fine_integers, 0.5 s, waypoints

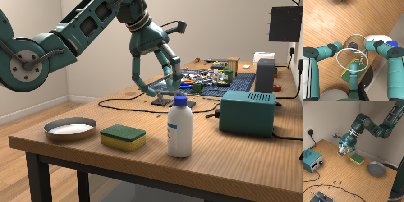R 335 451 131, 40 -3 -92, 5 -100 6, 53, tips 0 -35 152, 31 18 152, -30 17 152. Camera 574 -190 270, -38 89 -25, 92 39 0
33546,45085,13092,30315,986,6335,5314,0,-3451,15205,3092,1785,15208,-2979,1720,15183

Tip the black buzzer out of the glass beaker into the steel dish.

22530,40344,12092,27826,4156,10324,3870,0,-2139,14811,1492,685,14608,-1446,859,14630
